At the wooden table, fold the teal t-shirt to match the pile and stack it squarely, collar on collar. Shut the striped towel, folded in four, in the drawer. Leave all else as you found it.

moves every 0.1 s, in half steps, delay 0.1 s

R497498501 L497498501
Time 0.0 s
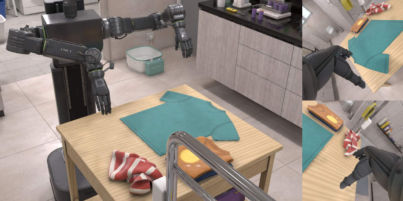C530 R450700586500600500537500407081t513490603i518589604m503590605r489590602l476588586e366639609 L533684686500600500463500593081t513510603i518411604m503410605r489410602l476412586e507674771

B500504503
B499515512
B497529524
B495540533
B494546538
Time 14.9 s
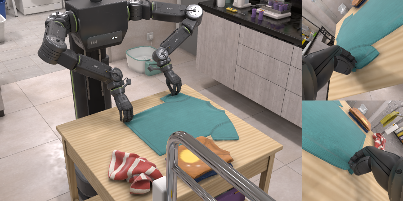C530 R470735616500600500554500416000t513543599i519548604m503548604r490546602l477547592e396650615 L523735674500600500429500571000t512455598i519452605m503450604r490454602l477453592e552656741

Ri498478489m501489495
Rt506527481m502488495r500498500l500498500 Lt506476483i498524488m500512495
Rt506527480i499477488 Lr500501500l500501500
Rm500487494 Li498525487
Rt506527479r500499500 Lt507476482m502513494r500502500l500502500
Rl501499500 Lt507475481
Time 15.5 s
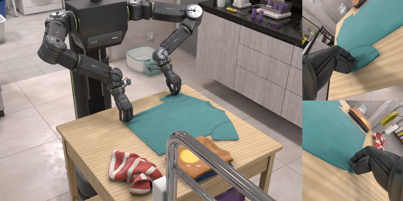C530 R470735616500600500554500416000t512543599i518548605m505548605r490543602l476545592e396650615 L523735674500600500429500571000t512454598i518451606m502451605r490456602l477455592e552656741

Rt508528480i499478489r500499500
Rt508525482i499484492m503487494 Li497526486
Rt507519486r500499500l500499500
Rr500499500l500498500
Ri499486492r500499500
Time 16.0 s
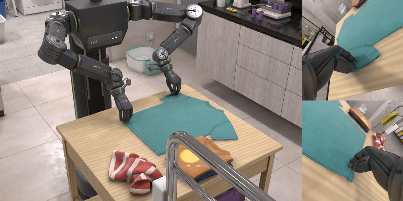C530 R470735615500600500554500416000t511554594i517538601m502539602r490541602l477544592e396651615 L523735674500600500429500571000t512454598i519451606m503450605r490458602l477456592e552656741

hold
Rm502495498
R499496502500498500500
R499494502500494500500m501494497e503492499
Rt504513489i499488493e502490501
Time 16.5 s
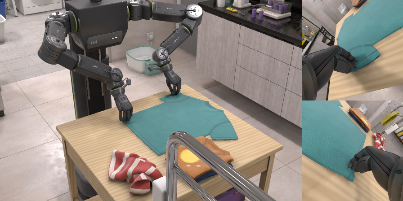C530 R470735616500600500554500416000t513556593i517536601m504540603r490540602l477542592e396650615 L523735674500600500429500571000t513454598i519451606m503450605r490458602l477456592e552656741

hold
R497498501
hold
L499498502
Ri499488492r500502500l500502500
Rt504513490i500488492
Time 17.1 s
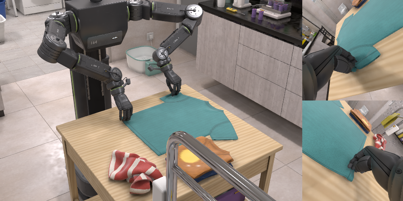C530 R470734616500600500556500417000t512556593i517536601m504540602r490540602l477542592e396649615 L523735674500600500429500571000t513454598i519451606m503450605r490458602l477456592e552656741

Ri500489492
Rt503513491i501490492m500494496 L497500501
Ri502490492m500494496
R499498502500498500500t503508495i503493494m500496497r500501500l500501500
R499496502500496500500t501495505i504501499m500502500r500503500l500503500
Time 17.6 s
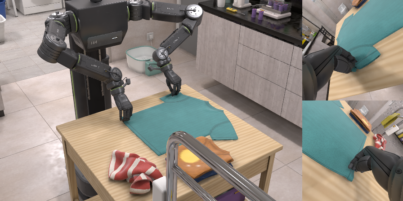C530 R470734616500600500556500417000t509557594i516534598m502540602r490542602l477544592e396649615 L523735674500600500429500571000t513454598i519451606m503450605r490458602l477456592e552656741

R501492503500492500500t499475512i505513503m500510502r499508500l500506500
R500490504500488500500t497469512i505520504m499512503r500507500l500508500e489502499
R498490504500484500500t497471509i504513502m500511503
R498490504498482499500t497477505i502511502m500509502r500507500l500507500
R495492504498478499500t501491502i500502501m501504501r500505500
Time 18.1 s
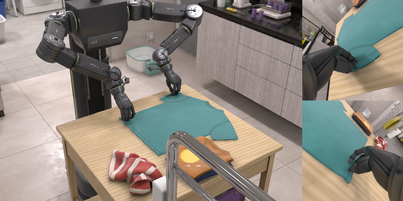C530 R470733616500600500562500421010t508529606i523551601m502552605r489550602l477552592e394649615 L523735674500600500429500571000t513454598i519451606m503450605r490458602l477456592e552656741

R497494505499472497500t502494501i499504502m501504500r500506500l500505500
R495496506497468496500t502498500i498502502e471506499
R495496506497464496500t502493499i499508502m501507500r500508500l500508500
R494496508497464496500t501492499i499508501m500508500r500508500l500508500
R495498506497466496500t501494499i498507501m500506500r500506500e467508498
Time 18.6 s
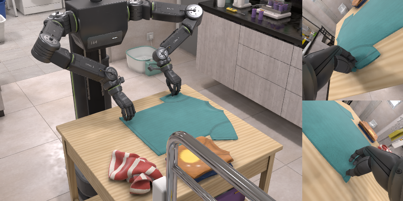C530 R469732617501600499577498436028t510519607i521559604m503560605r489560602l477561592e389649614 L523735674500600500429500571000t513454598i519451606m503450605r490458602l477456592e552656741

R495498504499468497500t501497499l500503500e470512500
R496500503499474497500i498501501
R496500503501478498500
R496502503500482500500
R497502501500486500500t501500499i499500500m501500500
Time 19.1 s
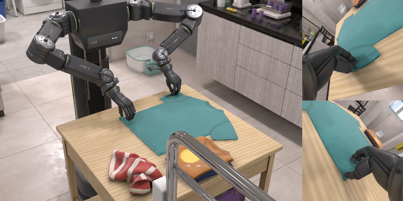C530 R469732617503600498588497452037t511515605i519564605m503564605r489564602l477566592e384650614 L523735674500600500429500571000t513454598i519451606m503450605r490458602l477456592e552656741

R499502502500490500500
R499502502
R499500502500496500500
hold
hold
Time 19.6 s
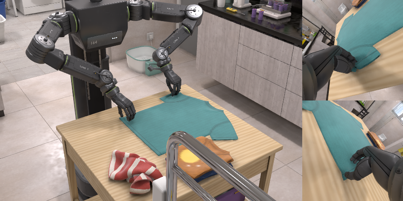C530 R469733618503600499590497457036t512515604i518564605m504564605r489564602l477566592e384649614 L523735674500600500429500571000t513454598i519451606m503450605r490458602l477456592e552656741

hold
R497502501
R498506499
R498512499
R498514499
R498514499
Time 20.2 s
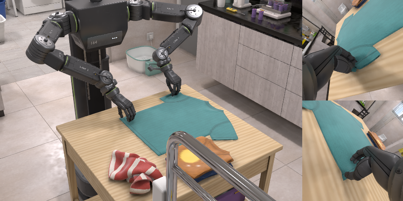C530 R469734617503600499590497458036t512515604i518564605m504564605r489564602l477566592e384650614 L523735674500600500429500571000t513454598i519451606m503450605r490458602l477456592e552656741

R498512499
hold
hold
L500500500
hold
hold
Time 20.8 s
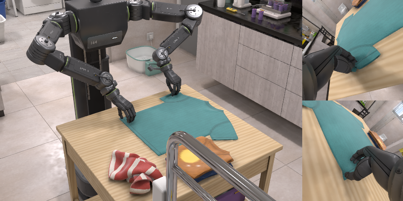C530 R469735617503600499591497458037t512515604i518564605m504564605r489564602l477566592e384651614 L523735674500600500429500571000t513454598i519451606m503450605r490458602l477456592e552656741

R500506500t501500500m499499500
R501506498t501502500i500498500m500498500r500498500l500498500
R504506497t501504500m500499500r500495500l500495500
Rt501512499i500495500m500498500
R504506497t502519496i500492499m500496499
R504506497t502519496i500492499m500496499r500498500l500498500
R504504497t502514496i500492498m500495499r500496500l500496500
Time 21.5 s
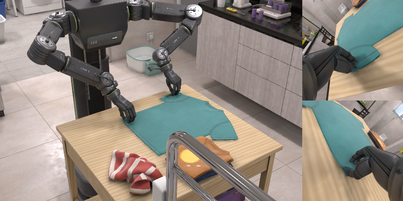C530 R470735617503600499591497458019t513527602i518558605m503560604r489559602l477561592e385651614 L523735674500600500429500571000t513454598i519451606m503450605r490458602l477456592e552656741

R503502499m500495500r500495500l500495500
R503502499t500504499i499495499
R503502499i499496500m500497500r500497500l500497500
R503502499t500503500i500496500m500497500r500497500l500497500
R501502498i500496500r500497500l500497500
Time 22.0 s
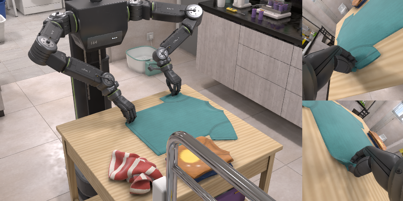C530 R471735616503600499590496458004t514536600i517551603m504554604r489554602l477556592e386651614 L523735674500600500429500571000t513454598i519451606m503450605r490458602l477456592e552656741

R501502498t500504499i500496499m500497500r500497500l500497500
Rt500501500i500498499m500498500r500497500l500497500
Rt499498501i500499500
Rt499499501r500498500
Rt500504499i500497500m500499500
Rl500499500
Rt500503499r500498500
